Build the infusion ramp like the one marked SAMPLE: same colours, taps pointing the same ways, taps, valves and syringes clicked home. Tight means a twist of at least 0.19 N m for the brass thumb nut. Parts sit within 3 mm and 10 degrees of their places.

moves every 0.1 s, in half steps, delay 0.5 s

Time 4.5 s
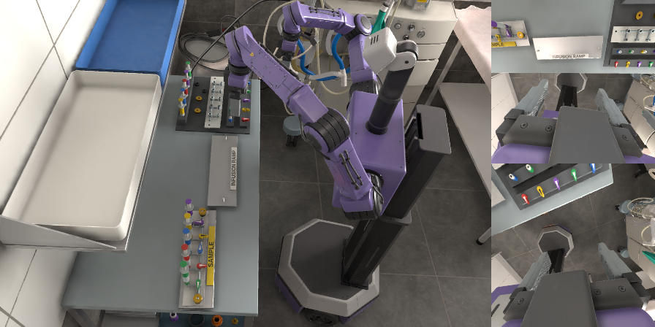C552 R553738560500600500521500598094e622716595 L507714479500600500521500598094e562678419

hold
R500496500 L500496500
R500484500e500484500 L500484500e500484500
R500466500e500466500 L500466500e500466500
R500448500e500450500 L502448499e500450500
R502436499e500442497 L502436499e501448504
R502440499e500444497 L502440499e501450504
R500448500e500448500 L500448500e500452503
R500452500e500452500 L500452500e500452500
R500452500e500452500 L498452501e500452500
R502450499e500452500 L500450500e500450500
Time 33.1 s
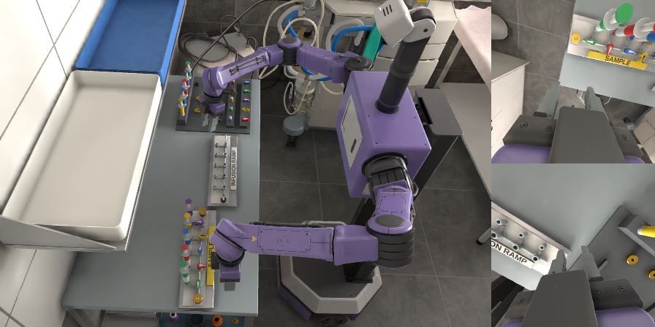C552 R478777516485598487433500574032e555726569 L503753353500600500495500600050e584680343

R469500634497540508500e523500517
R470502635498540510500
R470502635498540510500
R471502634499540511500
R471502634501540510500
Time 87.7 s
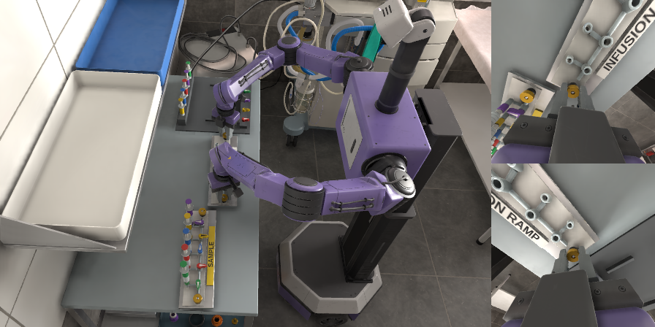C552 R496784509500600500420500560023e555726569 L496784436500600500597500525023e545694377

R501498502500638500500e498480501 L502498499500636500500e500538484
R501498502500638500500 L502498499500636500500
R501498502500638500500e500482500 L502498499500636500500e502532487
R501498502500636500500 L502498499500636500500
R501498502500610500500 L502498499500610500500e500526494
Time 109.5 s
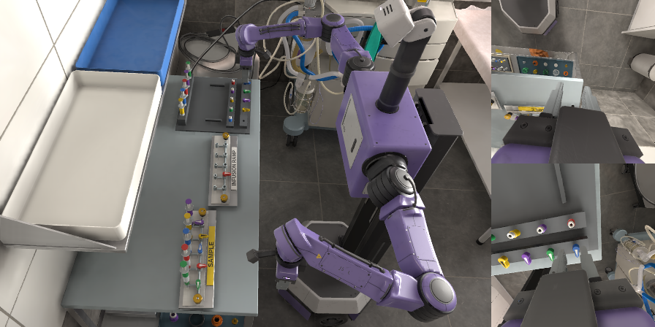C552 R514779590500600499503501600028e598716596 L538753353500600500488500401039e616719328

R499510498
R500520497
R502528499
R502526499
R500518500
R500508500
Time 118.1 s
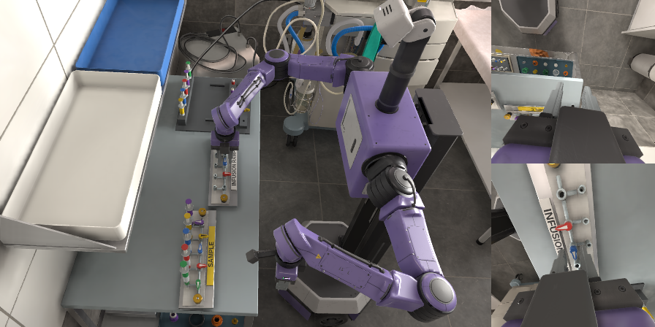C552 R496776474500600500400500500028e541723544 L538754352500600500488500401039e616719328

R520504605502456499500e552514571
R519502603500456500500
R519504603500456500500
R519504603502456499500
R519502603502456499500e563506557
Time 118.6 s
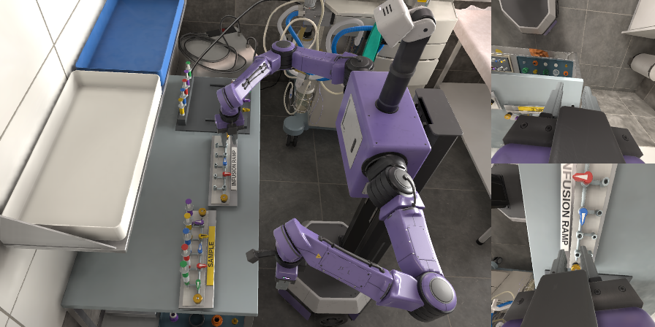C552 R500773494499600500405499470028e548724560 L538753353500600500488500401039e616719328

R519502603502454499500
R519502603500454500500
R519502603500456500500
R520502605500456500500
R520502605502456499500
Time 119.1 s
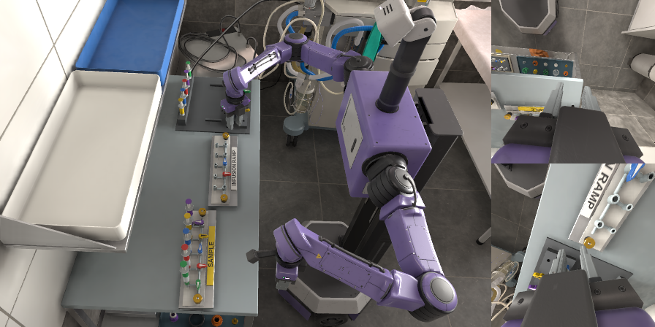C552 R504774517500600500420499440028e561726576 L538754353500600500488500401039e616718328

R519502603502456499500e560494529
R519502603503456500500
R519504603500454500500
R519502603500454500500
R519502603500456500500
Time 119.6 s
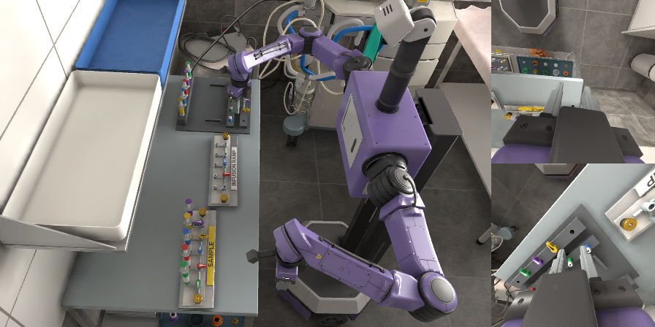C552 R508775540500600499446499416028e576725587 L538753353500600500488500401039e616719328

R518504596501458502500
R512518574501468502500
R508532549500478500500
R504530523
hold
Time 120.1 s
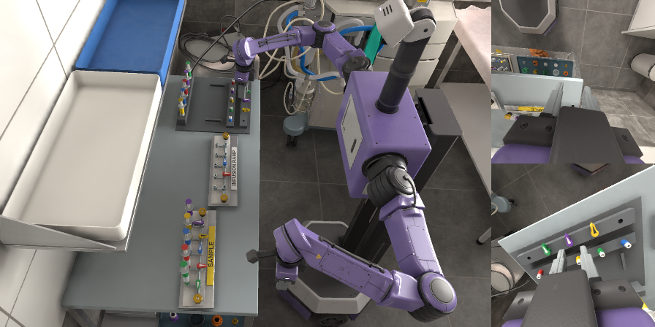C552 R512775564500600500478500402028e589722593 L538753353500600500488500401039e616719328

hold
hold
hold
hold
R500512500
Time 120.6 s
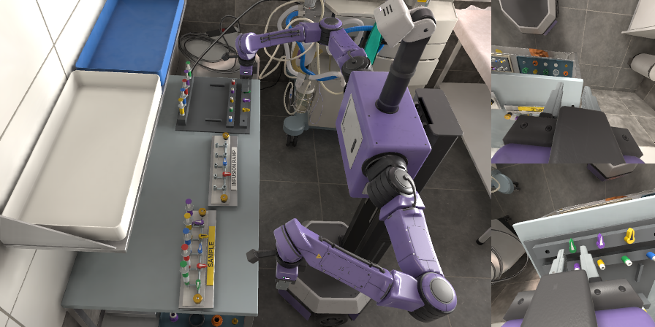C552 R514780577500600500497500400028e596720595 L538753353500600500488500401039e616719328

R499522498
R500530500
R500526500
R500518500
hold
hold
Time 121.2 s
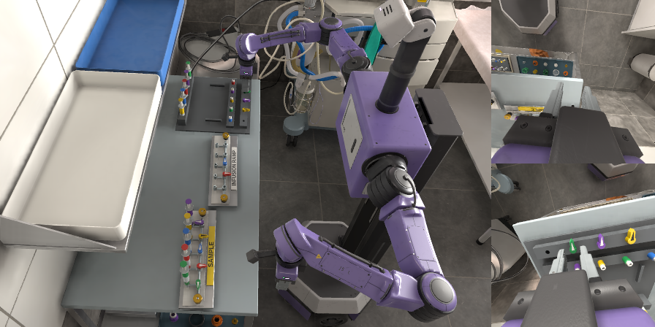C552 R514780577500600500497500400028e596720595 L538754353500600500488500401039e616719328

R500500500500500500483
hold
hold
hold
R500496500
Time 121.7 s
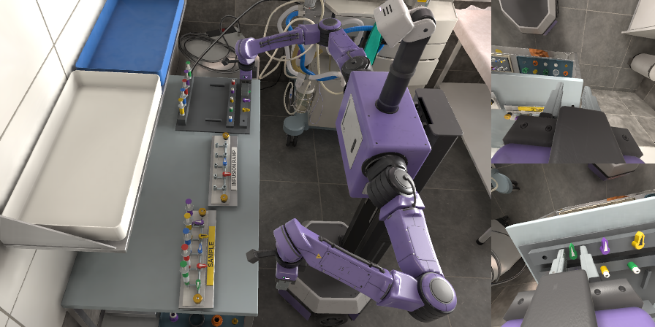C552 R514785577500600500497500400028e596721595 L538754353500600500488500401039e616719328

R500482500
R500462497
R498438486500502500500
R496426471500508500500
R491440441500520500500
R487464413502532499500e461514489
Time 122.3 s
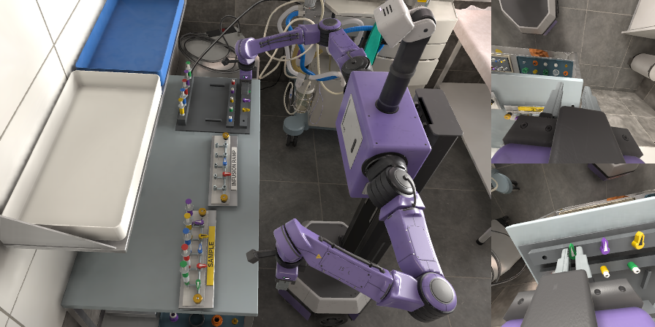C552 R514785577500600500497500400014e596721595 L538754353500600500488500401039e616719328

R485488388502540499500e446524484
R481498378500542500500
R483502374500542500500
R481502373500544500500
R483502374500544500500e423518461
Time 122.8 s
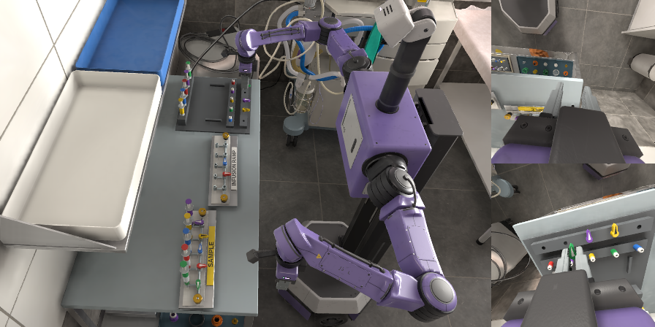C552 R513772570499600500489500401014e595719595 L538753353500600500488500401039e616719328

R481502373498544501500e424520455
R483502374498544501500
R481502373497544500500
R481500375500544500500
R481500373500544500500e424498431
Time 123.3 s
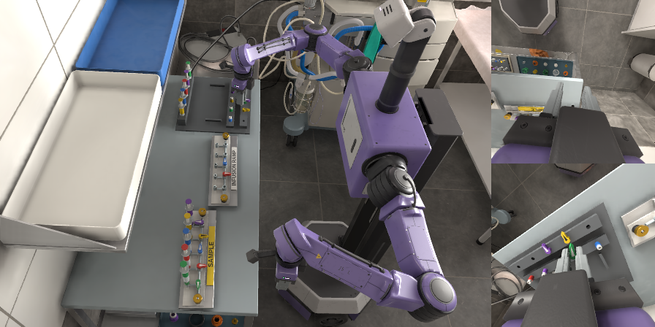C552 R510772543500600501458501409014e581724590 L538753353500600500488500401039e616719328

R481502373500544500500e426502421
R481502373498544501500e430502415
R483502374498542501500e436494412
R483500374498542501500e441490405
R483502374498544501500e446488399
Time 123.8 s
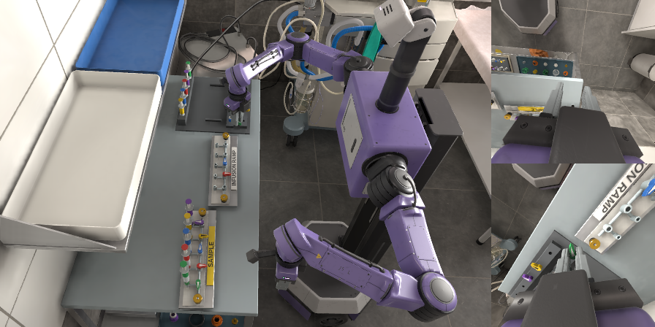C552 R505772514500600501430500428014e563726578 L538754353500600500488500401039e616719328

R483500374498544501500e453488395
R481502373498544501500e462486393
R480502374498544501500e468486385
R480502377498542501500e478488384
R482506385498540501500e487490389
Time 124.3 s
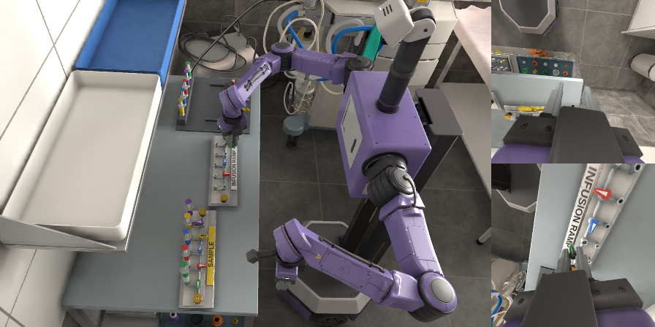C552 R501772486500600501411500455014e547725558 L538754353500600500488500401039e616719328

R489518414498530501500e494502412
R494532447498518501500
R496528477498508501500
hold
hold
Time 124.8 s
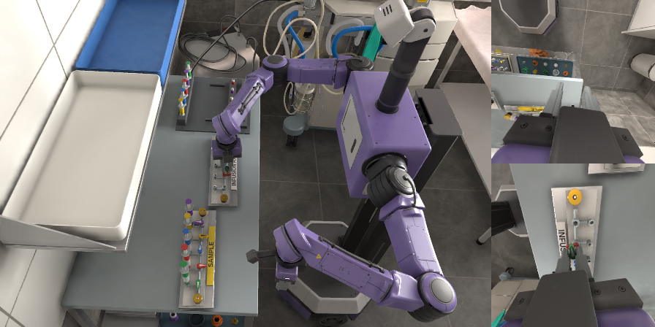C552 R497773457500600501401500487014e539721533 L538754352500600500488500401039e616719328

hold
hold
R500502503499498498500
R500506503499496498500
R500510503
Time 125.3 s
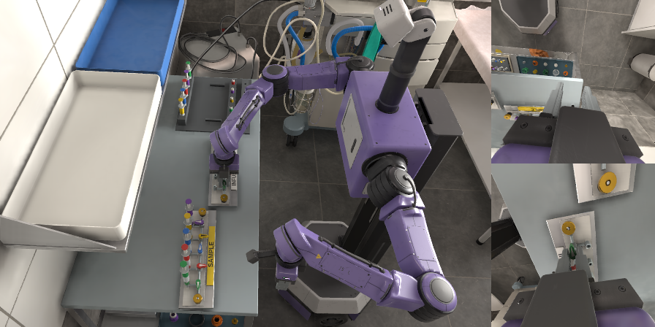C552 R496777448500600501400500499014e538722520 L538754353500600500488500401039e616719328

R501514502500498500493
R501518502500500500493
R500522500500500500493
R500516500
R500508500
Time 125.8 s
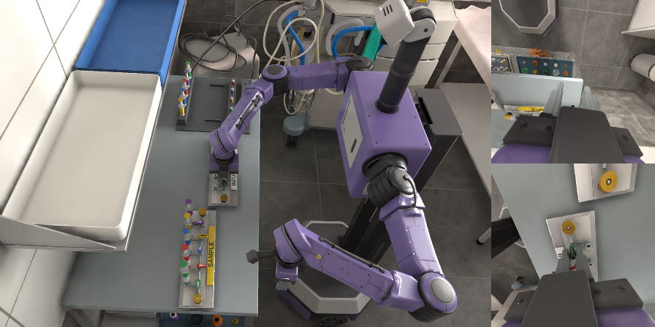C552 R496778448500600500400500497014e538723521 L538754352500600500488500401039e616719328

hold
hold
hold
hold
R500502500500490500500
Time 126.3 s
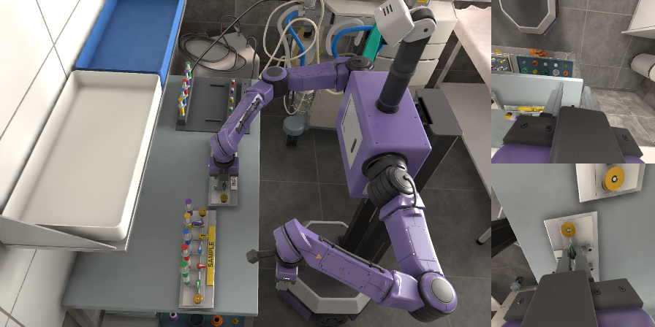C552 R496782448500600500400500497013e539725521 L538754352500600500488500401039e616719328

R500502500500478500500
R500502500500468500500e502512499
R500502500500466500500
R498502501500468500500
R498502501500472500500
R500502500500480500500
R500504500
R500518500
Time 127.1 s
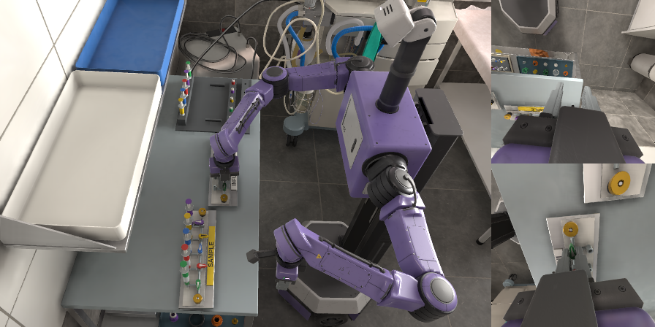C552 R496782448500600500401500486013e539725521 L538754352500600500488500401039e616719328

R500532500
R500534500
hold
hold
hold
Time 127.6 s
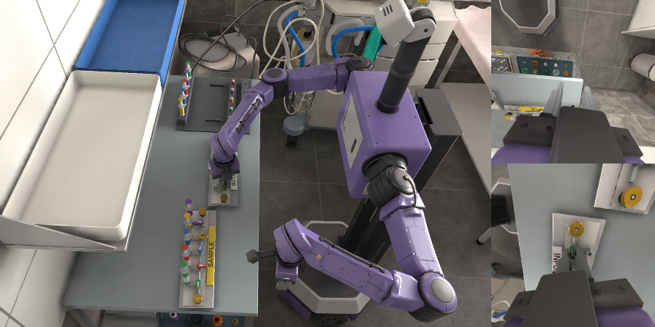C552 R496782448500600500405500468013e539726520 L538754352500600500488500401039e616719328

hold
R500530503
R500516503e501512502
R500500503e501506504
R500496500
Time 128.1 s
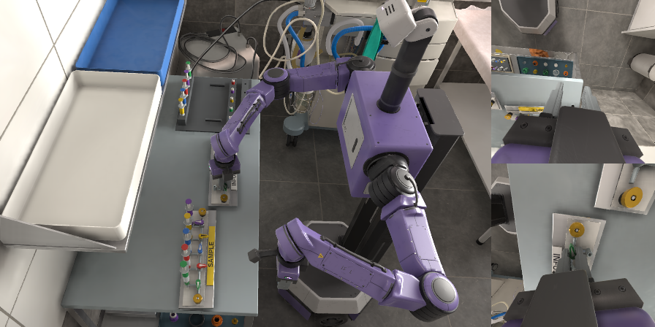C552 R496782448499600500405499468013e539726520 L539753353499600500488500401039e616719328

hold
hold
hold
hold
R501496502500500500510
R501496502500500500509
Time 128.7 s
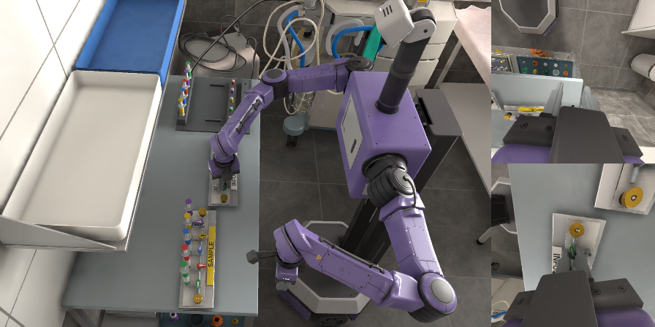C552 R496782448500600500405500468013e539727521 L538754352500600500488500401039e616719328

hold
hold
R500498500
R500474503
R502452511500498500506
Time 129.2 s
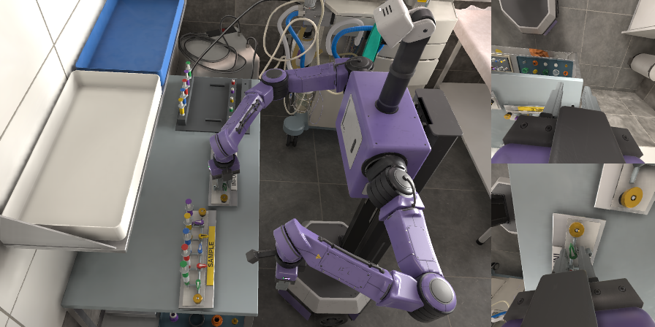C552 R496782448500600500405500468023e539727520 L538753352500600500488500401039e616719328

R507450542498488501500e497478548
R514468573500474500500e505496581
R517488605500464500500e510512603
R519498619500458500500e520514613
R522504625500458500500e528518614
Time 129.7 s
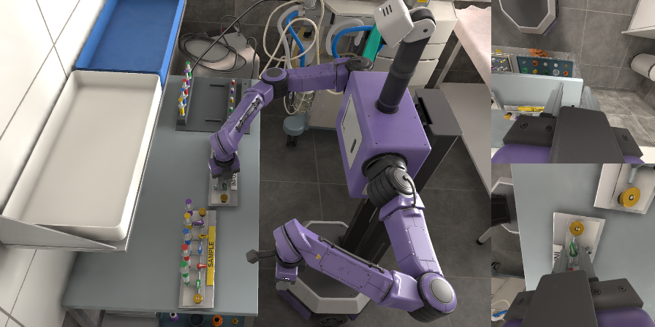C552 R496779448500600500405500468026e539726521 L538754352500600500488500401039e616719328

R523504623502456499500e537514612
R523504623502456499500e544516605
R523504623502456499500e550514600
R523506623502456499500e557516596
R523504623502456499500e562514589
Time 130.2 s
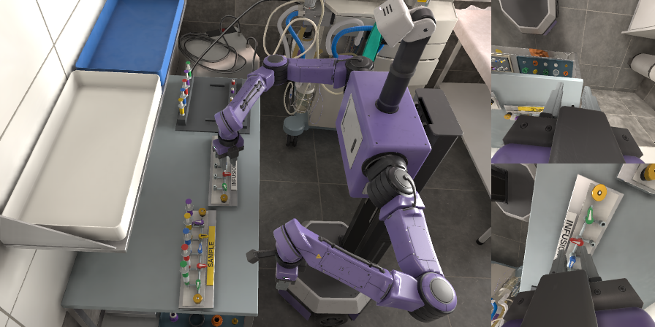C552 R499773467499600499415499448028e540724538 L538754353500600500488500401039e616719328

R522504625500458497500e568508587
R523504623502458499500e573506580
R523504623502458499500e576502574
R523504623502456499500e578496567
R522504625502456499500e582494563
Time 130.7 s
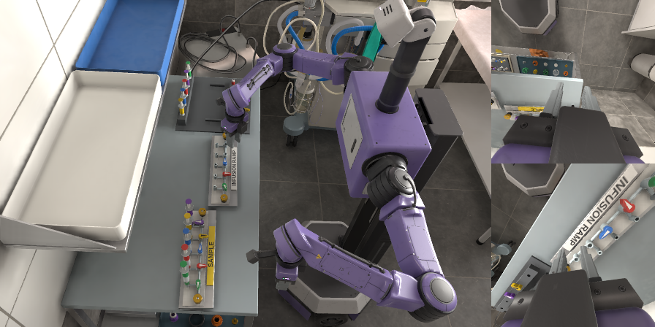C552 R504774494499600500437499422028e550728562 L538754352500600500488500401039e616719328

R520504623500456500500
R520504620500458500500
R521506612502460499500
R517520586502470499500
R511532555500480500500
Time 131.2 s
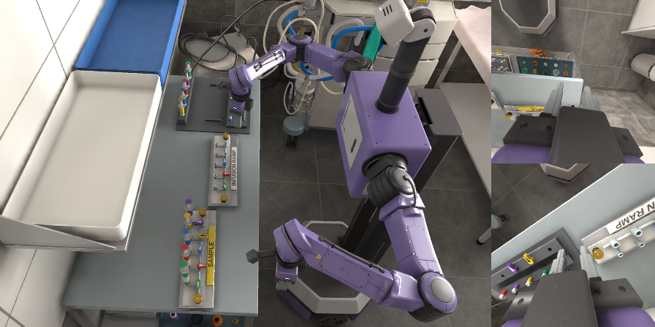C552 R509775522500600500466500406028e566729580 L538754353500600500488500401039e616719328

R505530524
R499516508
hold
hold
hold
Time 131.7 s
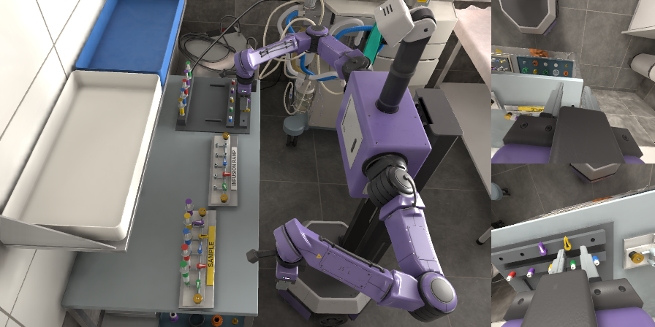C552 R513777546500600500494500400028e583726591 L538753353500600500488500401039e616719328

R502510499
R500520497
R500526497502500499500
R500524500
R501516502
hold
